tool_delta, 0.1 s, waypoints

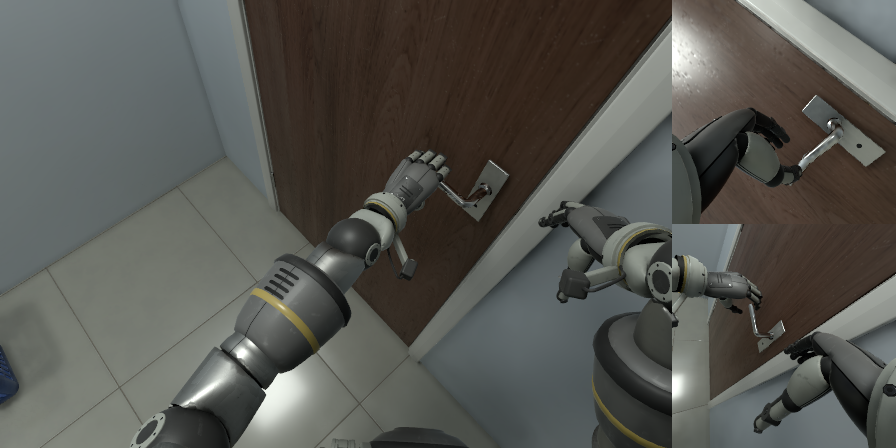R 285 473 217, 0 100 0, 6 0 100, 81, tips 13 -10 103, 18 89 104, 3 90 105, -11 90 102, -24 88 86. L 171 569 389, 41 69 59, -53 71 -46, 33, tips 13 -18 104, 18 -63 105, 3 -64 105, -10 -63 102, -23 -66 92. Camera 1625, 3 88 48, 100 -3 0

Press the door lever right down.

R500500500 L500500526499500499486t501486497i500507499m500505499r500506500l500504500
